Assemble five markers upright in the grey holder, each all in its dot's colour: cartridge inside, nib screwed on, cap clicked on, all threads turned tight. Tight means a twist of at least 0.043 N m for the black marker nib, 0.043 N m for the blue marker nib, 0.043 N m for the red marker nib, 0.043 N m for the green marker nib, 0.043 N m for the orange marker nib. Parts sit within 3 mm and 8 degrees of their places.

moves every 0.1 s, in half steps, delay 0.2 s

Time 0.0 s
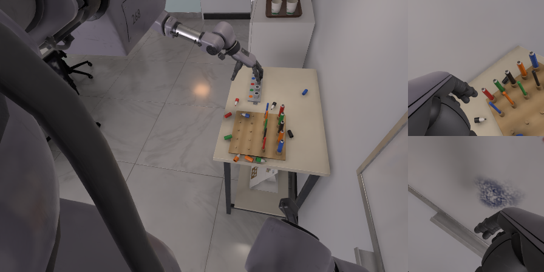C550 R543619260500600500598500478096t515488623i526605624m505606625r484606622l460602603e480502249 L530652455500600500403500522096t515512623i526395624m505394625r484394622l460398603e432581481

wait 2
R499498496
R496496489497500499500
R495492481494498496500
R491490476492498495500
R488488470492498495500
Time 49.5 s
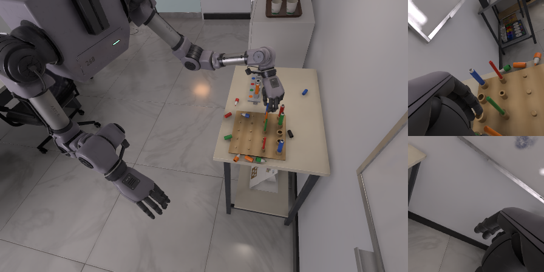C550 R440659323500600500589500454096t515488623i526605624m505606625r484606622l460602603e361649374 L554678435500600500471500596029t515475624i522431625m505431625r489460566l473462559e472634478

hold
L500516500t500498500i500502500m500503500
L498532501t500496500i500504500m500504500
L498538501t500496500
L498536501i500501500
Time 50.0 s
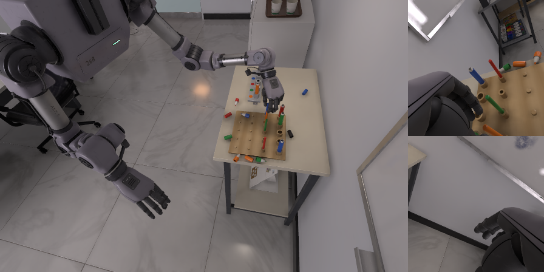C550 R441659323500600500589500454096t515488623i526605624m505606625r484606622l460602603e361649374 L554681435500600500471500596025t515474624i522433625m505434625r489460566l473462559e472634478

L500522500t500493499i500502500m500504499r500500498l500500499
Lt500501500i500499500m500501500r500500501l500501500
Lt500496499i500502500m500503499r500499500l500500499
Lt500503500i500501500m500498500r500500501l500500501
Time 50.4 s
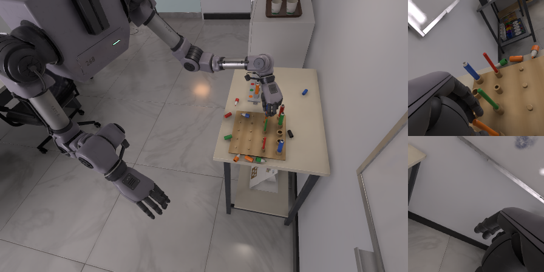C550 R440659323500600500589500454096t515488623i526605624m505606625r484606622l460602603e361649374 L554686435500600500471500596018t515469624i522435625m505437625r489460565l473463559e472635477

Lt500500501i500501500m500501500
Lt500498501i500503500m500504501
Li500504500m500504500
Lt500495500m500505500
Lt500495500i500504500m500505500
Lt500495500i500504500
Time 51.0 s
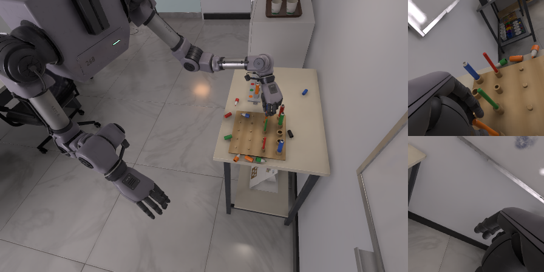C550 R440659323500600500589500454096t515488623i526605624m505606625r484606622l460602603e361649374 L554686435500600500471500596013t515467625i522439625m505441625r489460566l473462560e472635477

Lt500495500i500504500m500505500
Lt500495500i500504500m500505500
Lt500499500i500505500m500501500
Lt500497499i500501500m500502499
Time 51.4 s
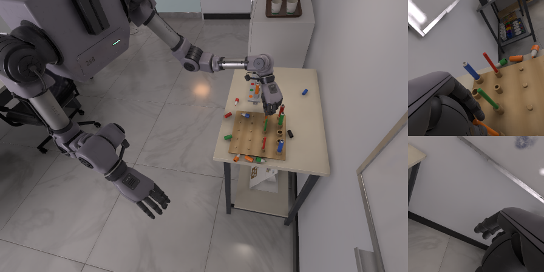C550 R441659323500600500589500454096t515488623i526605624m505606625r484606622l460602603e361649374 L554686435500600500471500596004t515463625i521443625m505445626r489460566l473462560e472635477

Lt501491497i500502499m500504498r500500499l500500499
Lt501485495i500504498m500507497r500500497l500500497
L500496500t501487496m500506497
L500480500i499507497r500500497
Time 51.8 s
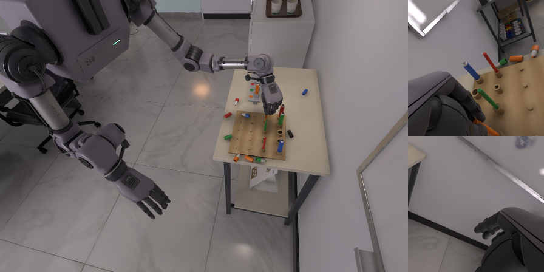C550 R440659323500600500589500454096t515488623i526605624m505606625r484606622l460602603e361649374 L554686435500600500471500596002t515461625i521444626m505446626r489460565l473462559e472635477

L501460502i499508497r500500497l500500498
L498448505l500500498
L494446513500504500500r500500497l500500498
L481450540500512500500r500499497l500500498
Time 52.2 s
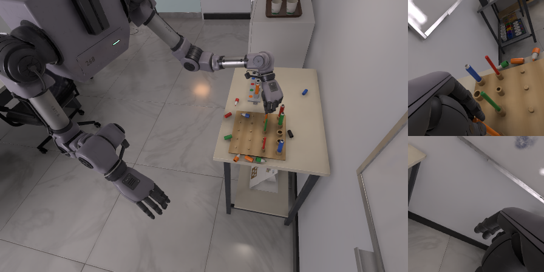C550 R440659323500600500589500454096t515488623i526605624m505606625r484606622l460602603e361649374 L554680435500600500471500596000t515460624i521443625m505448625r489460561l473462556e472635479

L467456571500520500500
L461458599500528500500t501488495i499508497r500499498l500499498
L463456615501532502500t501486495i499509497m500505498r500499498l500499498
L478454620499534503500t501485494i499510496m500506497
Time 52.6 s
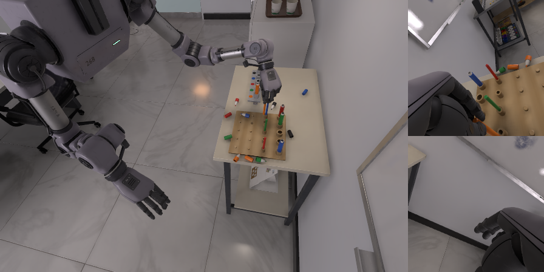C550 R441659323500600500589500454096t515488623i526605624m505606625r484606622l460602603e361649374 L549670445501600500480500598000t515460624i521443625m505448625r488459558l473462554e471633495

L494454623499534503500r500499499l500499498
L511454620498534501500r500499499
L522458612498530501500l500499499
L526468593501526502500t501488496i499509497m500505498l500499499
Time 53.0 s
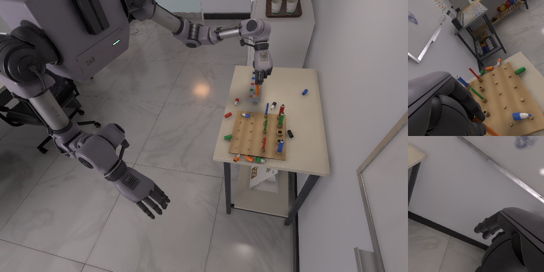C550 R441659323500600500589500454096t515488623i526605624m505606625r484606622l460602603e361649374 L546661470501600500504500600000t515459624i521444625m505448625r488458556l472461552e474619517

L522486567501518502500t501486495
L513508538501512502500t501488496
L507524517t501489496i499508497m500504498
L501520504
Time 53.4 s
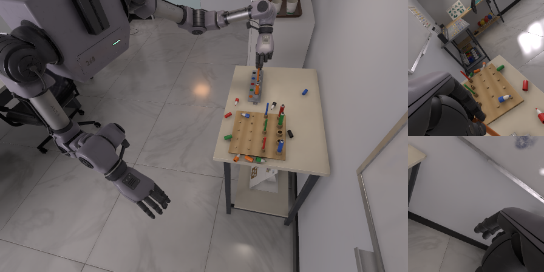C550 R441659323500600500589500454096t515488623i526605624m505606625r484606622l460602603e361649374 L551655488500600499521501598000t515459624i521443625m505448625r488457556l472460550e480612517

L500508500t501490496m500503498
hold
hold
hold
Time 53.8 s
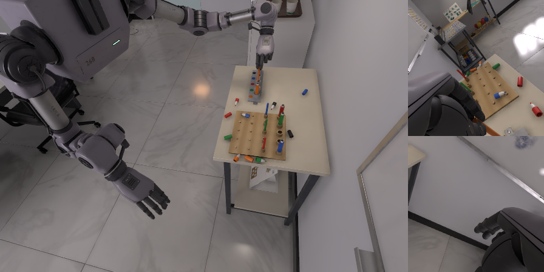C550 R440659323500600500589500454096t515488623i526605624m505606625r484606622l460602603e361649374 L551658489500600500522500597000t515460624i521444625m505448625r488457556l472460550e480613516

hold
L503510501494500502500
L504518500489500504500
L504514499
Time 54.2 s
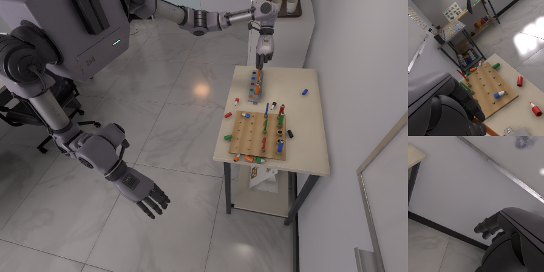C550 R440659323500600500589500454096t515488623i526605624m505606625r484606622l460602603e361649374 L551659489499600499522501597000t515460624i521444625m505448625r488457556l472460550e481613516

hold
hold
hold
L498502501
L498504501
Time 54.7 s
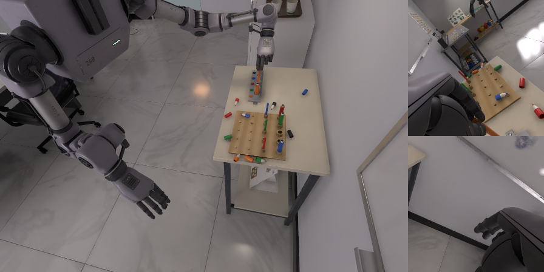C550 R440659323500600500589500454096t515488623i526605624m505606625r484606622l460602603e361649374 L552661489498600495522505597000t515460624i521444625m505448625r488457556l472460550e482613514

L498508501
L498510501
L500512500
L500510500
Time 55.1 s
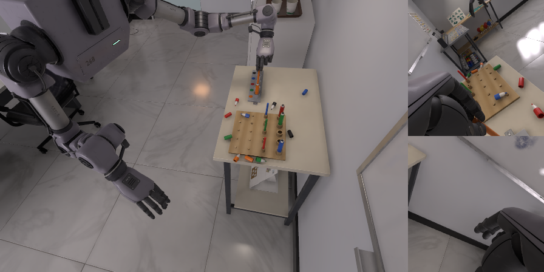C550 R441659323500600500589500454096t515488623i526605624m505606625r484606622l460602603e361649374 L551662489498600495522505597000t515460624i521444625m505448625r488457556l472460550e481613514

L500510500t501489497i499508497m500503499
L496514501t501487496i499509497m500504499
L496514500t501486495i499510496
Lt502485494m500505498
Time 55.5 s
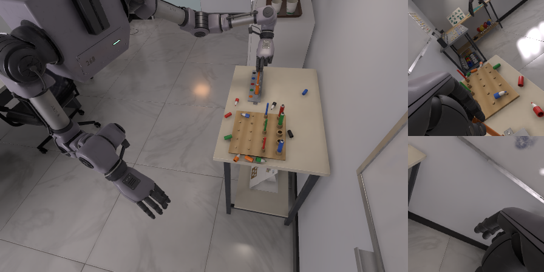C550 R441659323500600500589500454096t515488623i526605624m505606625r484606622l460602603e361649374 L552664489498600495522505597000t515460624i521444625m505448625r488457556l472460550e481613513

L497508499
hold
Lt501489496i499508497m500503498
L498504501t500497499i500503499m500501499
L498500501500498500500t500501500i500499500m500499500
L500500500500496500500
L500500500500496500500t500501500i500499500m500499500
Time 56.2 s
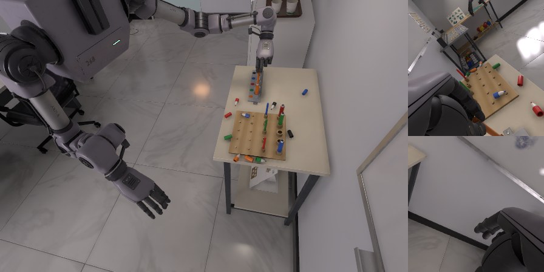C550 R441659323500600500589500454096t515488623i526605624m505606625r484606622l460602603e361649374 L551664489498600495522505597000t515460624i521443625m505448625r488457556l472460550e481614514

L500500500500496500500m500499500
L500498500t500503500i500498500m500496500
L500484500500498500500t500507500i501494500m500490501r500501503l500501503
L500470500t500510500i501489499m500484500r500502506l501502505
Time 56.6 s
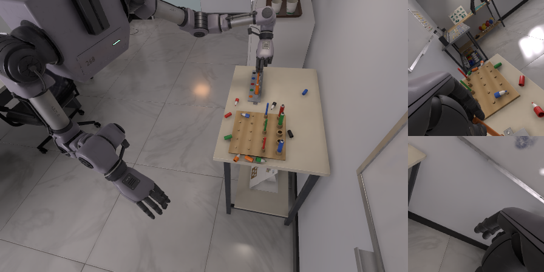C550 R441659323500600500589500454096t515488623i526605624m505606625r484606622l460602603e361649374 L551664489498600495519505598003t515462624i521441626m505447625r488457556l472460550e480614515

L499464498t500512500i501488500m500486500r500503507l501503506
L498466490502502499500t500512500i501489500m500488500r500501506l500502505
L501476474504504499500t500512500i501490500m500490500r500500504l500500504
L502490461504504499500t500509500i501493500r500500503
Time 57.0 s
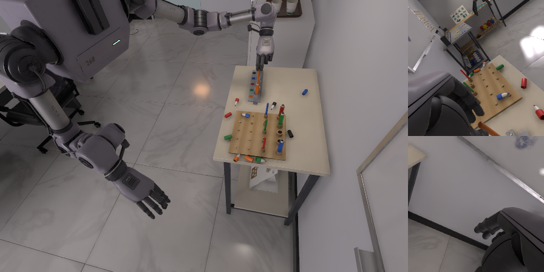C550 R441659323500600500589500454096t515488623i526605624m505606625r484606622l460602603e361649374 L551659489498600495519505598023t515471624i522432625m505433625r489460561l473462555e480612517

L502500456506504498500i500496500l500500502
L500502461506504498500i500499500m500498500
L499500477i500501500
hold
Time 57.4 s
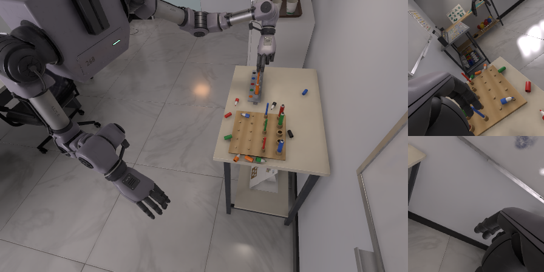C550 R440659323500600500589500454096t515488623i526605624m505606625r484606622l460602603e361649374 L552656481500600499522501598045t515483624i523422625m505423625r489460566l473462559e481615512

hold
hold
L493506505
L486512508
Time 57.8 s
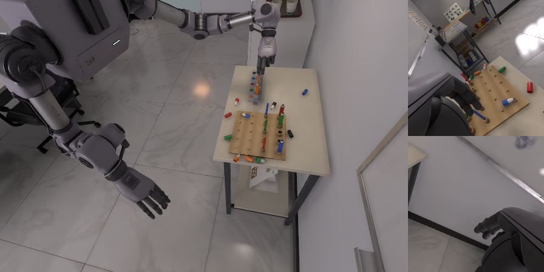C550 R441659323500600500589500454096t515488623i526605624m505606625r484606622l460602603e361649374 L551656479500600500523500597046t515483624i523423625m505423625r489460566l473463559e481615511

L488516507
L494514502
L499512498498498501500
L499510496
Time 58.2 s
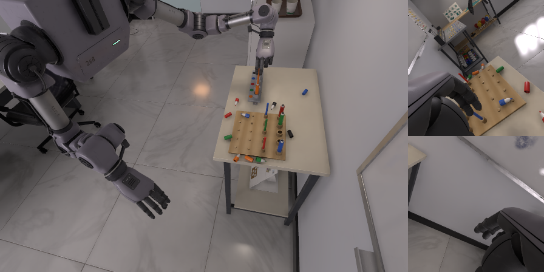C550 R440659323500600500589500454096t515488623i526605624m505606625r484606622l460602603e361649374 L549658480500600500523500597046t515483624i523423625m505423625r489460566l473463559e479616513

L497514499499500503500
L495520498
L495524498
L496528500
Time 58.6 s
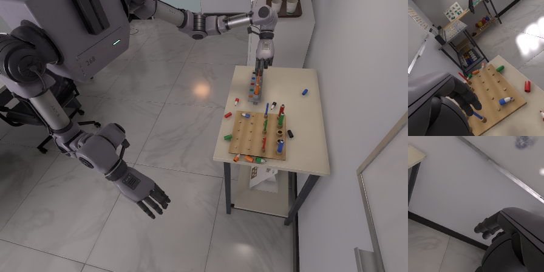C550 R441659323500600500589500454096t515488623i526605624m505606625r484606622l460602603e361649374 L550659480500600500522501598046t515483624i523423625m505423625r489460566l473463559e479616513

L496542500
L495556498t500501501
L495566498496500501500
L495568498
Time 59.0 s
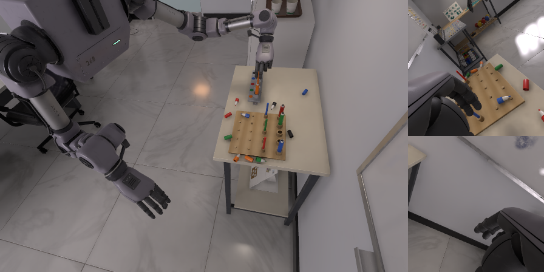C550 R441659323500600500589500454096t515488623i526605624m505606625r484606622l460602603e361649374 L550665480499600500522500598046t515483624i523423625m505423625r489460566l473463559e479618510

L495568498
L493566498
L493548498t500499500
L493532498496500501500
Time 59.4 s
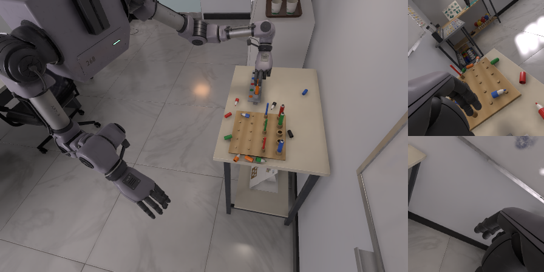C550 R441659323500600500589500454096t515488623i526605624m505606625r484606622l460602603e361649374 L550676480499600499522501598047t515485625i523423625m505423625r489460566l473463559e479621506

L492526497
L488530496495500504500t500499500
hold
hold
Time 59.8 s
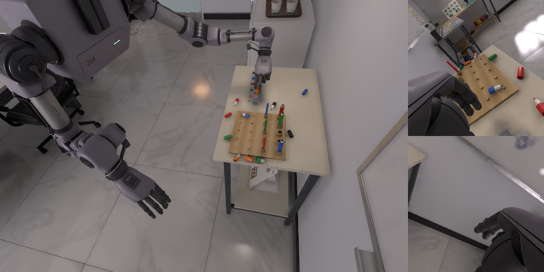C550 R441659323500600500589500454096t515488623i526605624m505606625r484606622l460602603e361649374 L550679480500600500522500598046t516484624i523423625m505423625r489460566l473463559e479622505

Lt499500501
hold
L488526496t499499501i500501500m500501500
L492514497496502501500t499496501i500505500m500505500
L497500499497502499500
L500486496497498499500t499496500i500505500m500505500
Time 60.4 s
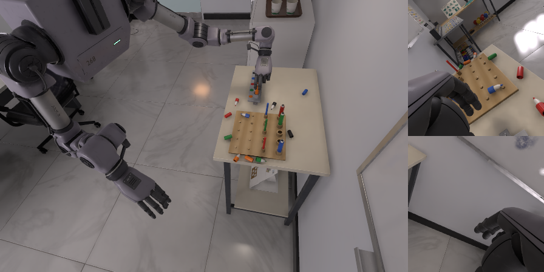C550 R441659323500600500589500454096t515488623i526605624m505606625r484606622l460602603e361649374 L550679480499600501522500598045t516483624i523423625m505423625r489460566l473463559e479622504

L505474492497494499500t500495500i500504500m500505500
L515472473498482501500t500495500i500503500
L525482447498468501500t501495499
L534494418498452501500t502476493i499512497m500511496r500499498l500499498
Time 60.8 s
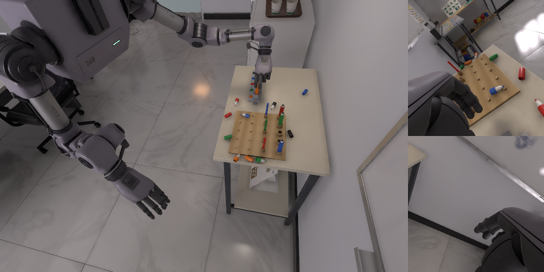C550 R440659323500600500589500454096t515488623i526605624m505606625r484606622l460602603e361649374 L551676479500600501519499598034t515479624i523429625m505430625r489460566l473463559e479622506

L542500400499442498500t500499500i500501500m500501500r500500501l500499500
L548502391499436498500t501485496i499507498m500507498r500500499l500500499
L550500386499432498500t499512503i501494501m500494502r500500501l500500501
L551500383500430500500t499508502i500496501
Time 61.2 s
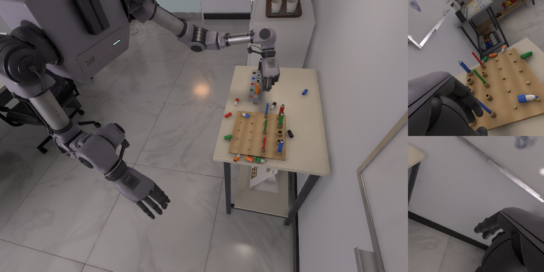C550 R440659323500600500589500454096t515488623i526605624m505606625r484606622l460602603e361649374 L558674462500600500483500599015t516466622i522436624m505436624r489460565l473462559e478627495

L549500389501434497500r500500501l500500501
L542504404501442497500m500498501
L533510425501454497500
L519520456502472499500
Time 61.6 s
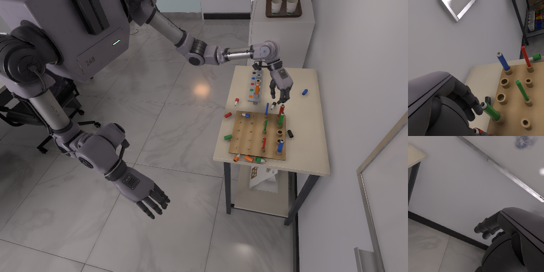C550 R441659323500600500589500454096t515488623i526605624m505606625r484606622l460602603e361649374 L568675439499600500440500580028t515474624i522431625m505431625r489460566l473462559e477631473

L509528479502488499500
L503520497
L500510500499498498500
hold
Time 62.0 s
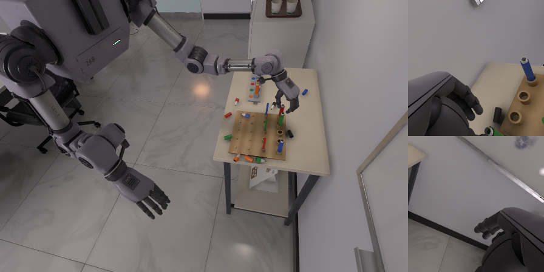C550 R441659323500600500589500454096t515488623i526605624m505606625r484606622l460602603e361649374 L572679430499600500427499568029t515475625i522431625m505431625r489460566l473462560e477630465

L498502501500500500500
L500500500
L500504500
L501514502
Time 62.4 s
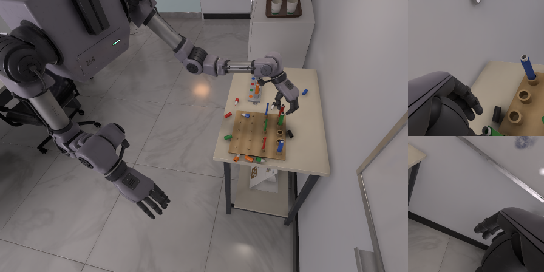C550 R440659323500600500589500454096t515488623i526605624m505606625r484606622l460602603e361649374 L572679430500600500426500568029t515475625i522431625m505431625r489460566l473462560e477631466

L499526503
L499534503500502500500
L498536501
L500532500
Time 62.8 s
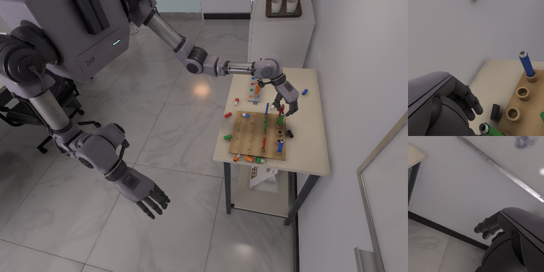C550 R440659323500600500589500454096t515488623i526605624m505606625r484606622l460602603e361649374 L572684431500600500427500568029t515475625i522431625m505431625r489460566l473462560e477631465

L500524500
hold
hold
L500500500
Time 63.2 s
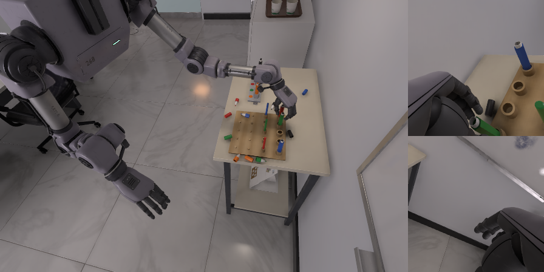C550 R440659323500600500589500454096t515488623i526605624m505606625r484606622l460602603e361649374 L572689431500600500427500568029t515475625i522431625m505431625r489460566l473462560e477630465

hold
Lt500496500i500502500m500503500
Lt500494500i500505500m500505500
Lt500494500m500505500
Lt500495500i500505500m500505500
Lt500495500i500505500m500505500
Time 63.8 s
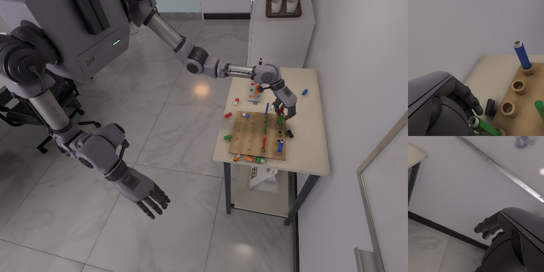C550 R440659323500600500589500454096t515488623i526605624m505606625r484606622l460602603e361649374 L572689431500600500427500568020t515470625i522435625m505435625r489460566l473462560e477630465

Lt500495500i500505500m500505500
Lt500495500i500505500m500506500
Lt501497499i500501500m500502499
Lt501491497i500503499m500503498r500500498l500500498
Lt502485495i500505498m500505497r500500497
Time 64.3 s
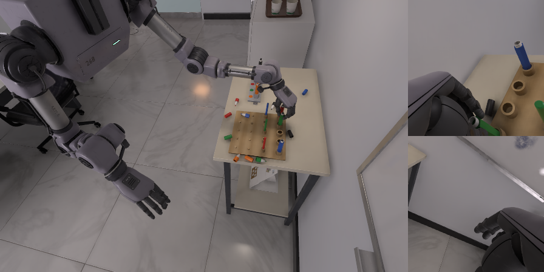C550 R441659323500600500589500454096t515488623i526605624m505606625r484606622l460602603e361649374 L572689431500600500427500568013t515468625i522439626m505440626r489460566l473462560e477630465

L500492500t501485495i499507497m500506497l500500497
L500472500t501485495i499509497m500508497r500500497
L500448500r500500497l500500498
L500428500l500500498
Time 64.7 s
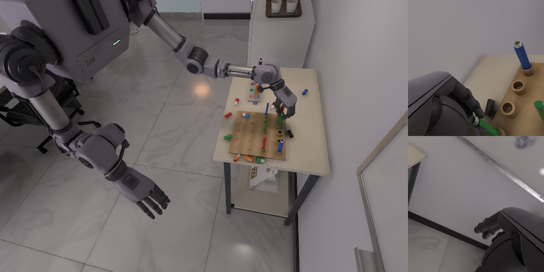C550 R440659323500600500589500454096t515488623i526605624m505606625r484606622l460602603e361649374 L571688431500600500427500568011t515465624i522439626m505440625r489460564l473462558e477630465

L498414507500496500500r500500497l500500498
L496408523500490500500
L489416549500480500500r500499497l500499498
L479432583501466502500
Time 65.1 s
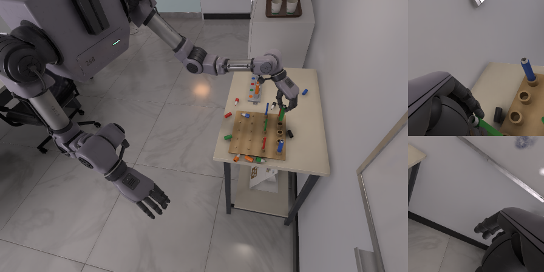C550 R441659323500600500589500454096t515488623i526605624m505606625r484606622l460602603e361649374 L571672432500600500426500567010t514465624i522439625m505441625r489460560l473462555e476631468

L473450612501454502500
L470470626500446500500r500499498l500499498
L469484630500444500500
L467492631501444502500
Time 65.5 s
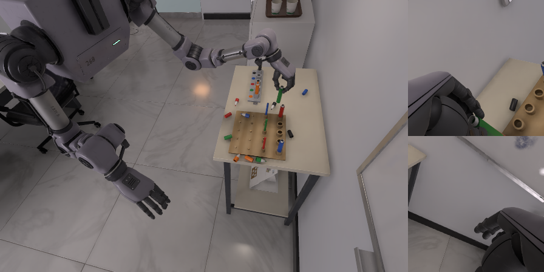C550 R441659323500600500589500454096t515488623i526605624m505606625r484606622l460602603e361649374 L567658451500600500410500544010t514465624i522439625m505441625r488459557l473461553e470635486

L468496633501442502500
L468502633500442500500
L470514628500446500500
L475536611500454500500
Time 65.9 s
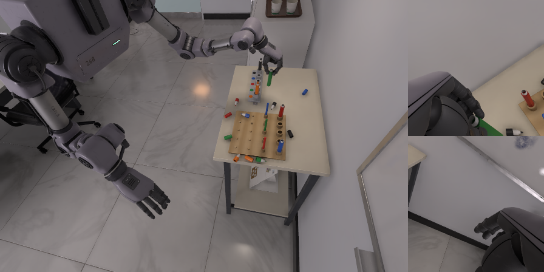C550 R441659323500600500589500454096t515488623i526605624m505606625r484606622l460602603e361649374 L560657478500600500400500504010t514465624i522439625m505441625r488458556l472460551e461631512

L480558585500462500500
L486578553500476500500
L494580522500490500500
L498568505500496500500
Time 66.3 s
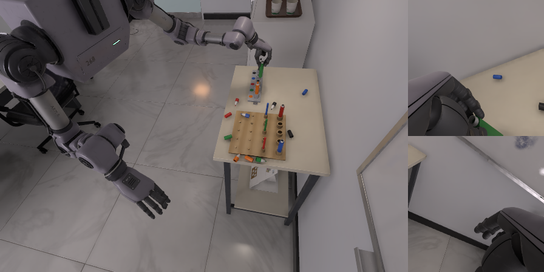C550 R440659323500600500589500454096t515488623i526605624m505606625r484606622l460602603e361649374 L555665500500600500404500474010t514465624i522439625m505441625r488458556l472460551e454627523

L500548500
L500524500
L500506500
hold
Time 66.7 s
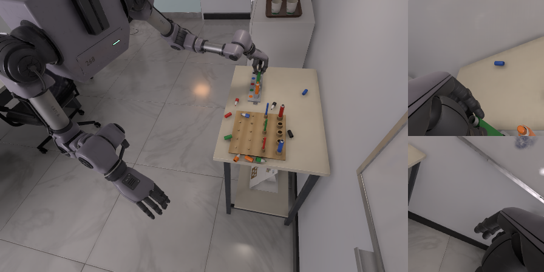C550 R440659323500600500589500454096t515488623i526605624m505606625r484606622l460602603e361649374 L555678501500600500404500471010t514465624i522439625m505441625r488458556l472460551e452631519

hold
hold
L500506500499500498500
L498512501499502496500
L498514501
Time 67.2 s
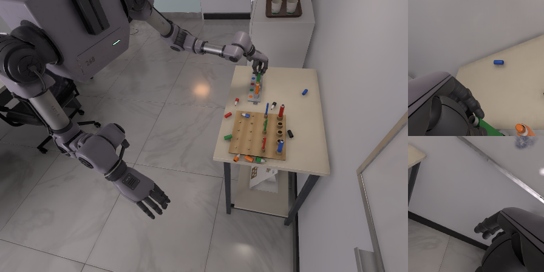C550 R440659323500600500589500454096t515488623i526605624m505606625r484606622l460602603e361649374 L554678501500600500404500471010t514465624i522439625m505441625r488458556l472460551e452632518

L500512500
L502512499
L500516500
L499528503t503486496r500499500l500499499
